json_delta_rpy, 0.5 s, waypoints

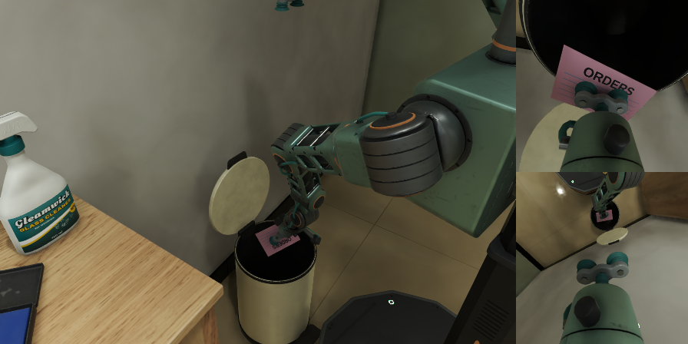R 519 35 1183, 0 0 -100, 0 100 0, 40. L 509 58 455, 50 5 -87, -12 99 -1, 0. Camera -172 737 1473, 59 -52 -61, -66 -75 -1

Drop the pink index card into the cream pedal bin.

{"right": {"position": {"x": -0.1, "y": 0.2, "z": 0.0}}, "left": {"position": {"x": 1.5, "y": 0.2, "z": -14.6}, "rotation": {"roll": -0.1, "pitch": -0.1, "yaw": -0.4}}}
